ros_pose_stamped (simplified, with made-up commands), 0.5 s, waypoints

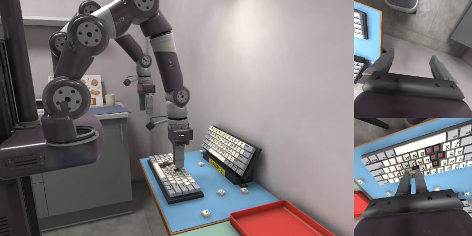R 366 -196 61, 0 -1 -100, 20 98 -1, 17. L 382 179 177, 0 0 -100, 0 100 0, 94. Base. Camera 67 -816 369, 42 88 -22, 90 -44 -2
right_pose: {position: {x: 0.3663, y: -0.1965, z: 0.0606}, orientation: {x: -0.103, y: -0.995, z: 0.006, w: 0.001}}
right_gripper: {position: 0.0168}
left_pose: {position: {x: 0.3816, y: 0.1786, z: 0.1773}, orientation: {x: 0.000, y: -1.000, z: -0.001, w: 0.001}}
left_gripper: {position: 0.0940}
base: {forward: 0.0000, left: 0.0000, turn_left: 0.000}

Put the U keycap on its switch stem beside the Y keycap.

right_pose: {position: {x: 0.3648, y: -0.1878, z: 0.0435}, orientation: {x: -0.064, y: -0.998, z: 0.001, w: 0.002}}
right_gripper: {position: 0.0129}
left_pose: {position: {x: 0.3820, y: 0.1782, z: 0.1772}, orientation: {x: 0.000, y: -1.000, z: -0.001, w: 0.001}}
base: {forward: 0.0001, left: 0.0000, turn_left: 0.000}
